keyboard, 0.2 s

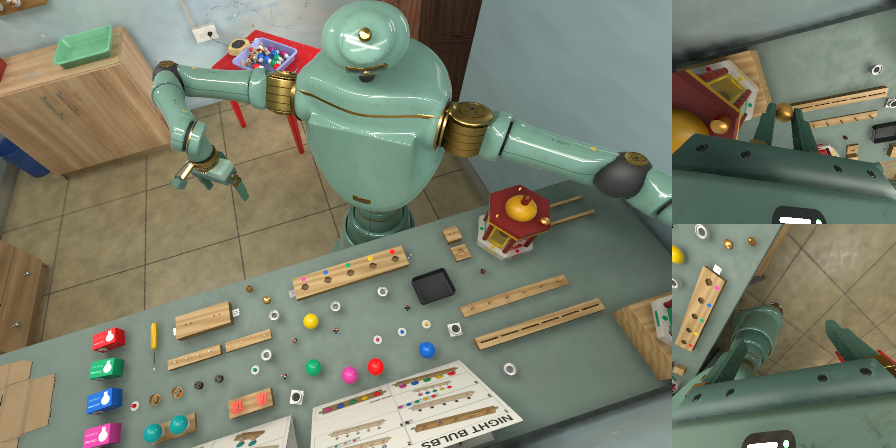R -388 732 557, 1 100 1, -92 0 39, 110. L 621 783 164, 0 100 0, -99 0 17, 23. Base. Camera 1042, -10 86 50, 99 11 0

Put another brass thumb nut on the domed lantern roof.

L> x23 B -1 -21 1.5
